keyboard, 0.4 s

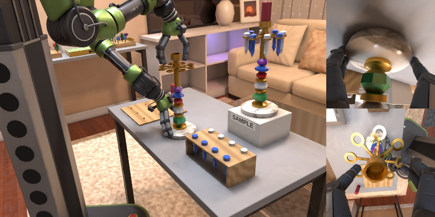R 25 225 1027, -4 100 -3, -85 -5 -52, 82, tips 0 -50 146, 12 49 147, -12 49 147. L 19 522 1041, 39 89 -24, 46 3 89, 126, tips 0 69 145, 12 -73 147, -12 -73 147. Base. Camera 538, -3 39 92, 100 7 0

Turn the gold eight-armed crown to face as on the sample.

R> f6 L> x15
